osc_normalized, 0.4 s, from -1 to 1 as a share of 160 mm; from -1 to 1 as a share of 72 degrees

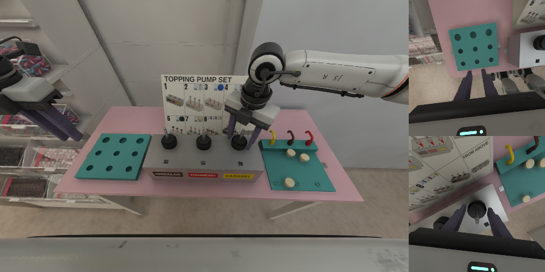R 425 -122 130, 0 0 -100, -61 -79 0, 63. L 385 384 207, 0 0 -100, -3 -100 0, 28. Base. Head 0 52. Camera 145 0 514, 61 0 -79, 0 -100 0

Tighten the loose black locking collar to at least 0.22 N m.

[0.000, 0.000, -0.015, 0.002, 0.002, 0.660, 0.02, 0.000, 0.000, 0.000, 0.000, 0.000, 0.000, 0.57, 0.000, 0.000, 0.000, 0.000, 0.000]
